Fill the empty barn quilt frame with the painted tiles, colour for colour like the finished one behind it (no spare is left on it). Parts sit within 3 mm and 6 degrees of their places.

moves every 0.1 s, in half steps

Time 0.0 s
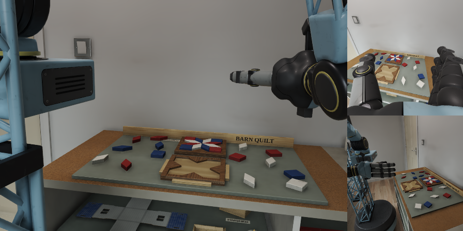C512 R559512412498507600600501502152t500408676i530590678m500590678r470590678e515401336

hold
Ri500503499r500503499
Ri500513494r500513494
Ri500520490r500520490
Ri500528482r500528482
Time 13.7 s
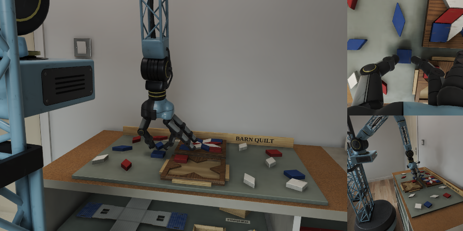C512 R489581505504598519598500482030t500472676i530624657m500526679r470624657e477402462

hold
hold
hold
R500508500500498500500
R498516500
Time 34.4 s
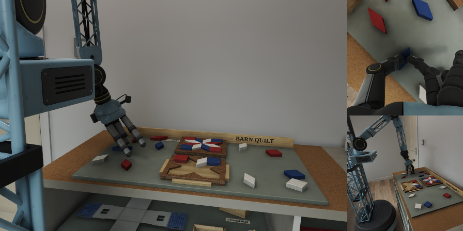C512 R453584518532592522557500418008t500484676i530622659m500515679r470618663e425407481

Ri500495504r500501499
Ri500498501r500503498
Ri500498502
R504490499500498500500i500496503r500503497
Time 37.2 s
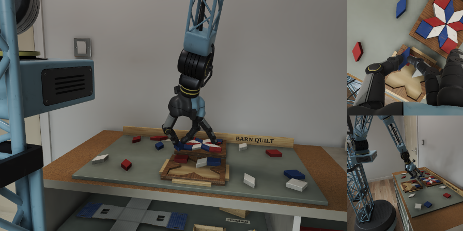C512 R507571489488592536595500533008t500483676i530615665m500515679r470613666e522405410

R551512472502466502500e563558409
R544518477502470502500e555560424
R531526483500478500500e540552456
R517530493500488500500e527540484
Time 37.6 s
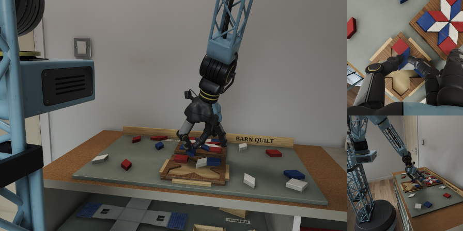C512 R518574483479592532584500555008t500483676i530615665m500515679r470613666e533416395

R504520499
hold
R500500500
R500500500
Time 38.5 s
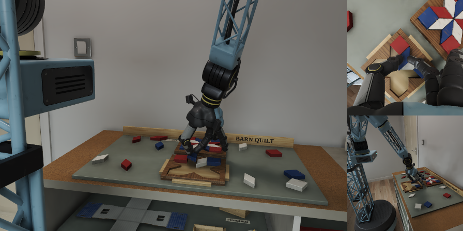C512 R519577483478592532583500556008t500483676i530615665m500515679r470613666e534418395

R502512502
R502518502500496500500
R498518502
R498516500
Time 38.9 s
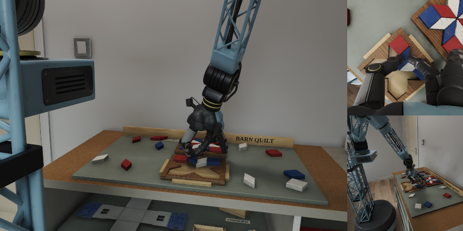C512 R519580484477592531581500558008t500483676i530615665m500515679r470613666e536422396

R500512500
hold
hold
hold
Rt500503499i500505496m500494498r500501499
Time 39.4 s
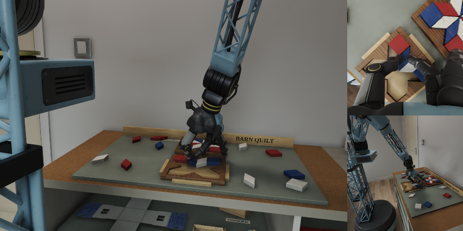C512 R519582484477592531581500558008t500483676i530615665m500515679r470613666e536423397

Rt500500499m500498498r500505496
Rt500497500i500505496m500503499r500510492
Rt500496500i500505496m500504499r500511492
Rt500496500i500505496m500505500
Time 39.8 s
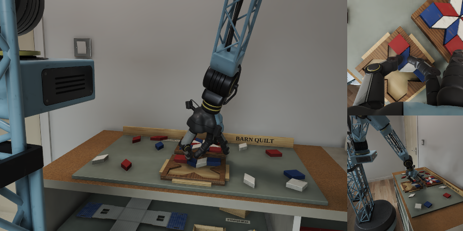C512 R519582484477592531581500558011t500482676i530620661m500516678r470622660e536422397

Ri500505496
hold
hold
R495488505500502500500
R488466514500504500500i500502498
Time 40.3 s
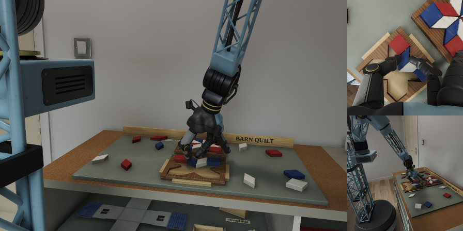C512 R519582484477592531581500558017t500479676i530623659m500519678r470624658e536422397

R470452536500508500500
R447458562500514500500
R432474580500518500500i500503497e450458593
R428484584500520500500
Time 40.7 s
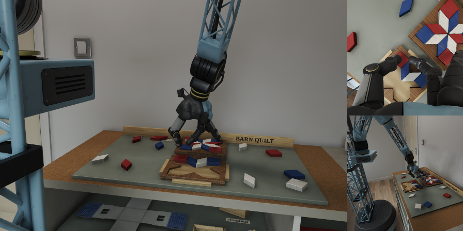C512 R509573495480592533586500550017t500479676i530622659m500519678r470624658e528413409

R431490578502518500500
R435492577502518500500
R435498577500518500500
R437498575500518498500
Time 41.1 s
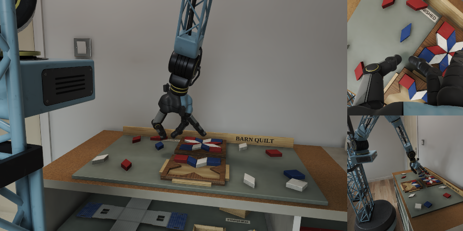C512 R496572511484592536592501538017t500479676i530622659m500519678r470624658e515407430

R438500573502518498500
R438500571502516500500
R440502571500516500500
R438504573500516498500
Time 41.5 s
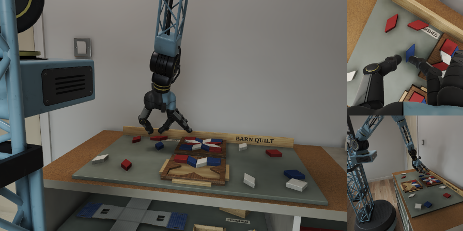C512 R485572524488592538596501528017t500479676i530622659m500519678r470624658e499405448

R433508576502518498500
R431510578502520498500e408508580
R435518577500518500500e411516577
R437526577500518498500e406524578
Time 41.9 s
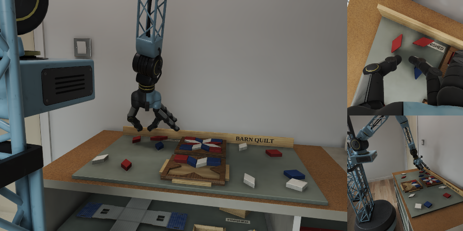C512 R471574540493591540599501515017t500479676i530622659m500519678r470624658e482407464

R443534562500514498500e422530566
R471536530500508498500e461528542
R494524509e488522522
R500514502e501512508
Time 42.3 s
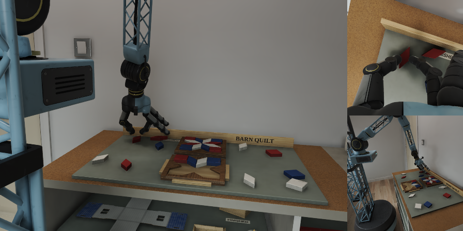C512 R463581549497592540600500508017t500479676i530622659m500519678r470624658e471412474

Re500502500
hold
hold
hold
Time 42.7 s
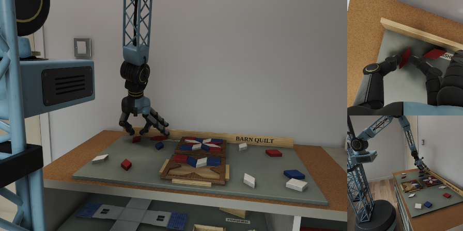C512 R463581549497591540600500508017t500479676i530622659m500519678r470624658e471413474

hold
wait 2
R502508500500502500500
R502516500
R500520502500502500500
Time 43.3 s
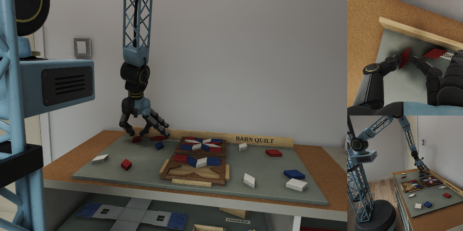C512 R463583549497591540600500507017t500479676i530622659m500519678r470624658e471414474

R500516500
hold
R500502500
hold
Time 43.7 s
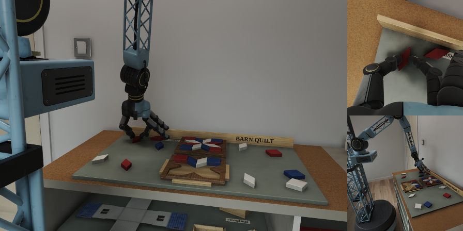C512 R463585549497591541600500507017t500479676i530622659m500519678r470624658e472416475

hold
Rt500501500i500502498m500498500
Rt500505500m500495500
hold
Rm500499500
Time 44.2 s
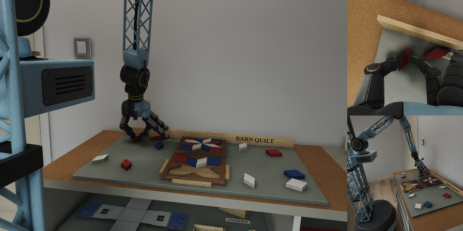C512 R463584549497591541600500507012t500481676i530621660m500517679r470624658e472415475

Rt500505500
Rt500505500
Rt500505500
Rt500506500
Rt500501500m500499500
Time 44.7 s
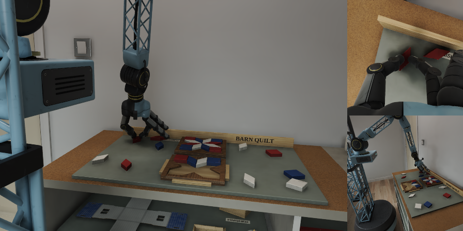C512 R463584549497591541600500507008t500486676i530621660m500518678r470624658e472415475

Rt500502499i500502498m500495498r500499501
Ri500499500r500497502
Ri500499501r500496503
Ri500499501r500496503
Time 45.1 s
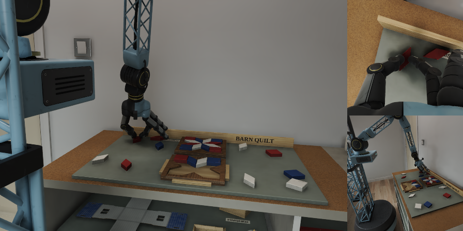C512 R463584549497591541600500507008t500486676i530618663m500518678r470620661e472415475

Rr500494505
Rr500494505
R500500498
R505480493500502500500
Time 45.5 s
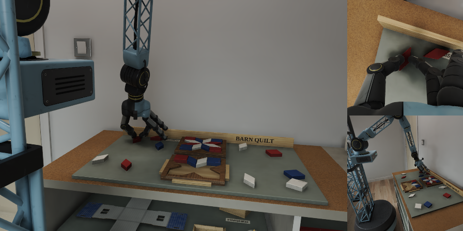C512 R463584549497591541600500507008t500486676i530619662m500518678r470614665e472415475

R513458484500506500500
R535448461500516500500
R554456440500524500500
R567468426500530500500
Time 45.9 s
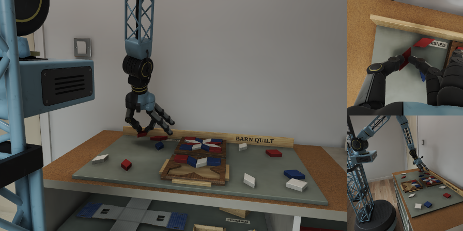C512 R470576542501591541600500497008t500486676i530619662m500518678r470614666e472406469

R570478420500532500500
R570484418500532500500
R572488420500532500500e520474465
R572490418498532500500e517476468
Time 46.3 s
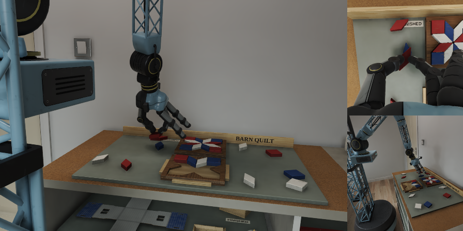C512 R486572523511591540596501471008t500486676i530619662m500518678r470614666e478400460

R570492420498532500500e520480467
R570494418498532500500e526484466
R572496418500532500500e526488466
R572496420500532498500e528488466
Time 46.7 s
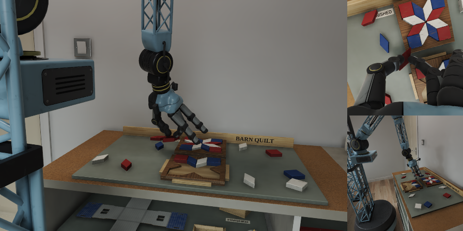C512 R501570507520591536587501450008t500486676i530619662m500518678r470614666e484396452

R572498420500534500500e528492466
R572500420498534500500e529494468
R572502420498532500500e531496469
R570506420498532500500e531500469
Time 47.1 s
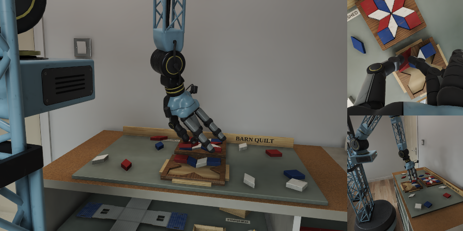C512 R516570490527591530573500432008t500486676i530619662m500518678r470614666e491395445

R570510420500532500500e533506471
R562516429500528498500e534512477
R552520442500522498500
R532528463498516500500
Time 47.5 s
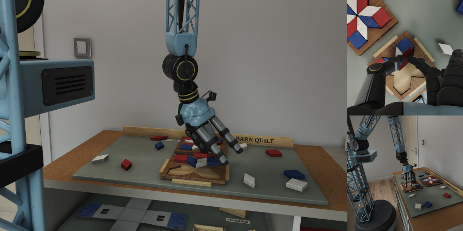C512 R528574477533591525559501419008t500486676i530619662m500518678r470614666e499397439

R517526482
R505518495
hold
hold
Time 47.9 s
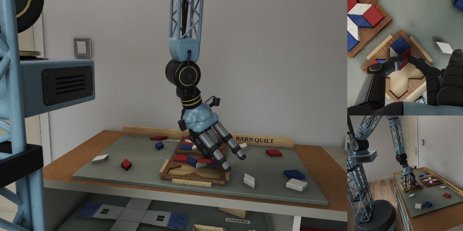C512 R530577475533591523558500418008t500486676i530619662m500518678r470614666e502400439

hold
hold
hold
hold
R498506500
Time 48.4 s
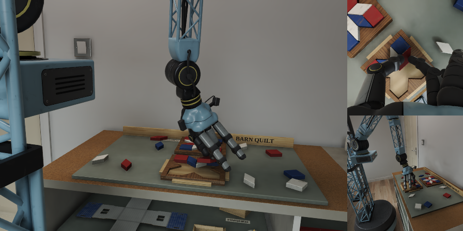C512 R530577475533591523558500418008t500486676i530619662m500518678r470614666e501400440

R498512500
R498516500
R500516500
R500514500
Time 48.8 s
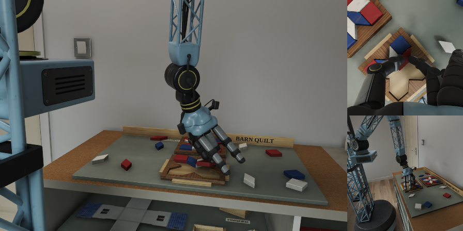C512 R529580475533591523558500418008t500486676i530619662m500518678r470614666e503403441

R500508500
R500504500
hold
hold
hold
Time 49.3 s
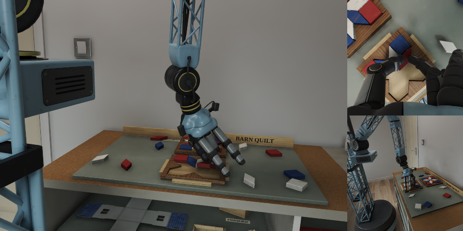C512 R529581475533591523558500418008t500486676i530619662m500518678r470614666e504404441

Rt500501499m500496499r500501499
Rt500495500i500502498m500501500r500505496
Rt500489500i500505495m500506500r500509492
Rt500487500i500505496m500508500r500510492
Rt500488500m500507500
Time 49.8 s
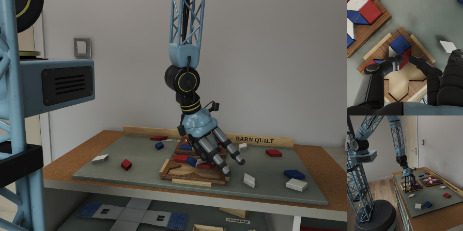C512 R529581475533591523558500418020t500478676i530619662m500522678r470621660e504404441

Rt500493500i500503497
Rt500497500i500505496
Ri500505496
R506488503i500505496
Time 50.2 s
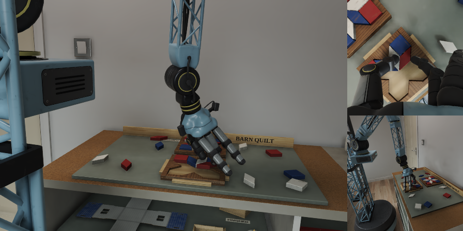C512 R529581475533591523558500418030t500472676i530621660m500525678r470625657e504404441

R513466508500502500500
R533454522500508500500i500501499
R561458538500514498500i500501499
R584472554500516498500
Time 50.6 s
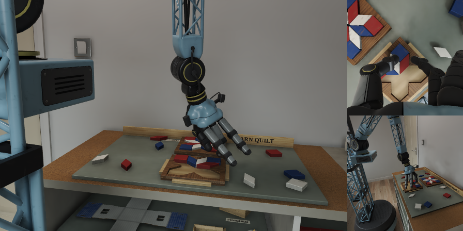C512 R536574479535591522553500415030t500472676i530623658m500525678r470625657e498399441

R592482557500518500500
R594490558500520500500
R592494557500520498500
R594498560501518496500
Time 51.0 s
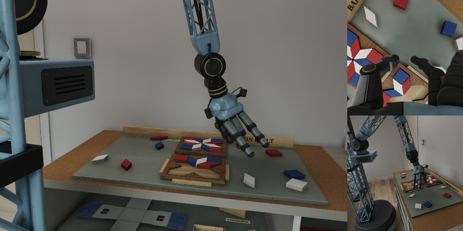C512 R553571490537591518543501410030t500472676i530623658m500525678r470625657e491403453

R594500558501518496500
R594504558500520498500
R594506560500520498500
R592510559499518496500
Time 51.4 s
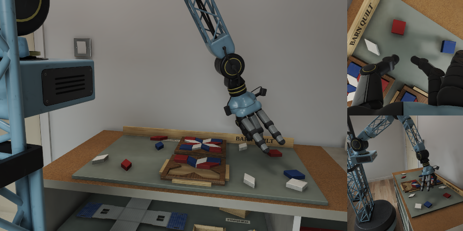C512 R574572503539591512529501404030t500472676i530623658m500525678r470625657e482417471

R592512557499518496500
R585520552501518496500e491604555
R576528545501516496500e506598537
R554534529501510496500e512580524
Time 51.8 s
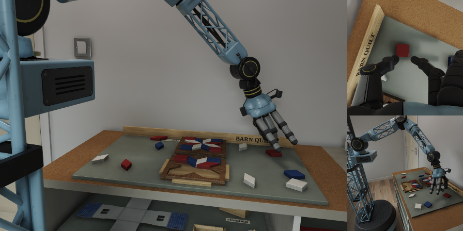C512 R592576514542591507517500401030t500472676i530623658m500525678r470625657e479438483

R530534517500506498500
R511526506
R504514499
hold
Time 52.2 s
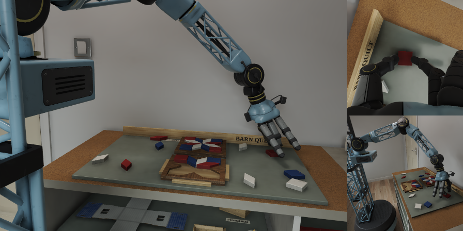C512 R596581517542590506514500401030t500472676i530623658m500525678r470625657e481447485

hold
hold
hold
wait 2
R500508498
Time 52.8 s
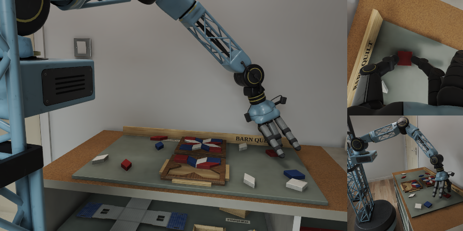C512 R596581517542590506514500401030t500472676i530623658m500525678r470625657e481446485

R503518496
R503520496
R500514498
R498506500
